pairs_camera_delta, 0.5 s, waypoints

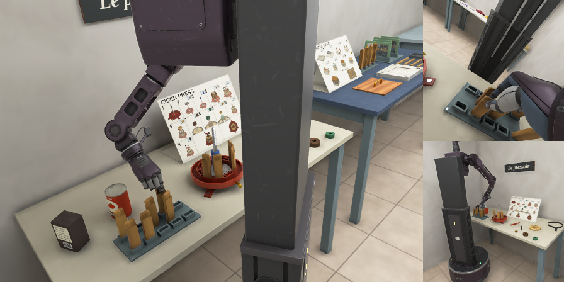R -153 137 968, 24 82 51, 62 28 -73, 0, tips 12 33 105, 13 47 106, 6 36 58, -8 34 52, -18 33 47. Base. Camera 670, -8 -88 -47

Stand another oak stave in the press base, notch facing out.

position x=-7 y=-81 z=-46 rotation rx=+0.0 ry=+0.0 rz=+0.1 thumb thumb_x=+1 thumb_y=+8 thumb_z=-2 index index_x=+1 index_y=-8 index_z=-2 middle middle_x=+0 middle_y=+0 middle_z=+0 ring ring_x=+0 ring_y=+0 ring_z=-1 little little_x=+0 little_y=+1 little_z=-1 | base forward=+0 left=+0 turn_left=+0.0
